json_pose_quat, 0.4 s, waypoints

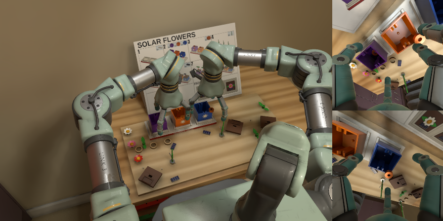R 544 -170 84, 0 0 -100, -9 -100 0, 122, tips 0 -69 147, 60 34 147, -60 35 147. L 539 -8 88, 0 4 -100, -19 -98 -4, 122, tips 0 69 147, 60 -34 147, -60 -34 147. Base. Camera -115 177 847, 66 -18 -73, -29 -96 -3
{"right": {"position": [0.544, -0.170, 0.084], "rotation": [0.001, 0.999, -0.043, -0.001], "gripper": 0.122, "thumb": [0.000, -0.069, 0.147], "index": [0.060, 0.034, 0.147], "middle": [-0.060, 0.035, 0.147]}, "left": {"position": [0.539, -0.008, 0.088], "rotation": [0.021, -0.995, 0.094, 0.002], "gripper": 0.122, "thumb": [0.000, 0.069, 0.147], "index": [0.060, -0.034, 0.147], "middle": [-0.060, -0.034, 0.147]}, "base": [0.000, 0.000, 0.000]}

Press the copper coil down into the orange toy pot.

{"right": {"position": [0.543, -0.169, 0.084], "rotation": [0.000, 0.999, -0.041, -0.002], "gripper": 0.124, "thumb": [0.000, -0.072, 0.146], "index": [0.060, 0.035, 0.147], "middle": [-0.060, 0.035, 0.146]}, "left": {"position": [0.541, -0.009, 0.087], "rotation": [0.022, -0.996, 0.092, 0.001], "gripper": 0.124, "thumb": [0.000, 0.070, 0.147], "index": [0.060, -0.035, 0.147], "middle": [-0.060, -0.035, 0.147]}}
